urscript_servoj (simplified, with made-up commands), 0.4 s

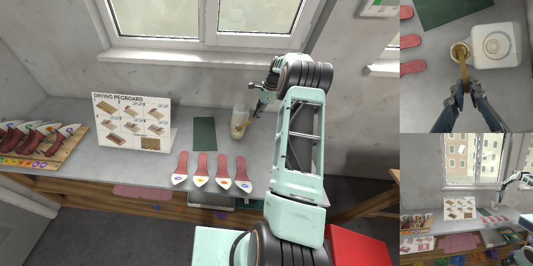R joints 9 59 -2 56 8 67 73, 670 -92 160, -3 10 -99, 100 5 -2, 13. Torso joints 409. Base. Head 6 49. Camera -2 143 762, 66 7 -75, 10 -99 0
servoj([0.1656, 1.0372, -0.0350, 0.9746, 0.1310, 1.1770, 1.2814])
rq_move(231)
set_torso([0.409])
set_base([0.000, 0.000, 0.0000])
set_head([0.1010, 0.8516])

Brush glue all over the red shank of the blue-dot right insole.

servoj([0.0133, 0.9306, -0.1234, 1.1062, 0.0225, 1.0929, 1.3895])
rq_move(238)
set_base([0.000, 0.000, -0.0001])
set_head([0.0982, 0.8502])
